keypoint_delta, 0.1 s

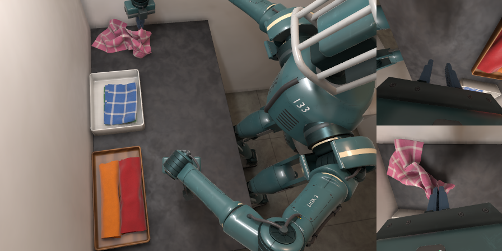R -145 942 890, -8 100 3, 92 6 39, 3. L 43 919 278, 12 95 28, -99 13 1, 31. Camera 1063, 5 91 42, 100 -6 0

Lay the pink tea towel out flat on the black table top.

R511479499500500493491500492 L500500500
